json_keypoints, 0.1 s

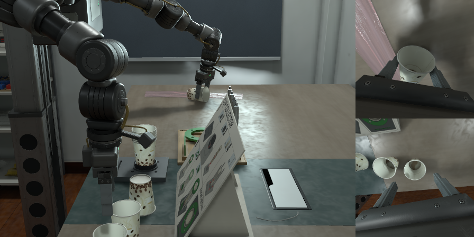R 238 -748 177, -1 0 -100, 6 -100 0, 90. L 546 494 37, -17 12 -98, -57 -82 0, 72. Base. Camera 352 -1556 625, 4 94 -33, 100 -4 -1
{"right": {"points": [239.4, -747.7, 296.6, 234.5, -693.0, 176.7, 241.2, -802.4, 176.6]}, "left": {"points": [566.5, 479.9, 154.2, 519.7, 456.4, 36.9, 572.1, 531.6, 36.8]}, "base": [0.0, 0.0, 0.000]}

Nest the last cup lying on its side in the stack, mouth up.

{"right": {"points": [239.5, -747.9, 296.4, 234.6, -693.3, 176.4, 241.2, -802.6, 176.4]}, "left": {"points": [566.4, 480.7, 149.9, 519.7, 457.6, 32.8, 571.3, 531.5, 32.3]}}
